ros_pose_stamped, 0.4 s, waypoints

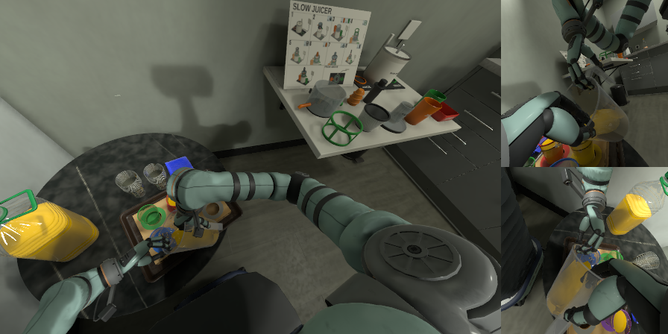R 382 -36 644, -31 -40 -86, 37 79 -49, 48, tips 13 11 105, 18 71 106, 3 71 106. L 373 70 572, -18 -69 -71, -62 63 -46, 0, tips 12 -34 104, 17 -44 105, 2 -46 104. Base. Head -29 39. Camera 245 -40 1171, 42 -37 -83, -45 -88 17
right_pose: {position: {x: 0.3822, y: -0.0360, z: 0.6442}, orientation: {x: -0.223, y: -0.939, z: 0.237, w: 0.109}}
right_gripper: {position: 0.0477}
right_thumb: {thumb_x: 0.0130, thumb_y: 0.0109, thumb_z: 0.1051}
right_index: {index_x: 0.0177, index_y: 0.0711, index_z: 0.1060}
right_middle: {middle_x: 0.0034, middle_y: 0.0711, middle_z: 0.1064}
left_pose: {position: {x: 0.3735, y: 0.0695, z: 0.5722}, orientation: {x: 0.279, y: -0.881, z: 0.325, w: 0.203}}
left_gripper: {position: 0.0000}
left_thumb: {thumb_x: 0.0122, thumb_y: -0.0339, thumb_z: 0.1038}
left_index: {index_x: 0.0172, index_y: -0.0441, index_z: 0.1046}
left_middle: {middle_x: 0.0025, middle_y: -0.0457, middle_z: 0.1040}
base: {forward: 0.0000, left: 0.0000, turn_left: 0.000}
head: {pan: -0.498, tilt: 0.680}

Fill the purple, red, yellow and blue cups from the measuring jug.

right_pose: {position: {x: 0.3843, y: -0.0328, z: 0.6511}, orientation: {x: -0.222, y: -0.937, z: 0.249, w: 0.109}}
right_gripper: {position: 0.0326}
right_thumb: {thumb_x: 0.0170, thumb_y: 0.0411, thumb_z: 0.0979}
right_index: {index_x: 0.0177, index_y: 0.0613, index_z: 0.1058}
right_middle: {middle_x: 0.0033, middle_y: 0.0580, middle_z: 0.1036}
left_pose: {position: {x: 0.3736, y: 0.0694, z: 0.5760}, orientation: {x: 0.280, y: -0.874, z: 0.336, w: 0.213}}
left_thumb: {thumb_x: 0.0159, thumb_y: -0.0610, thumb_z: 0.0890}
left_index: {index_x: 0.0163, index_y: -0.0270, index_z: 0.0956}
left_middle: {middle_x: 0.0032, middle_y: -0.0405, middle_z: 0.1018}
base: {forward: 0.0001, left: 0.0001, turn_left: 0.000}
head: {pan: -0.495, tilt: 0.681}
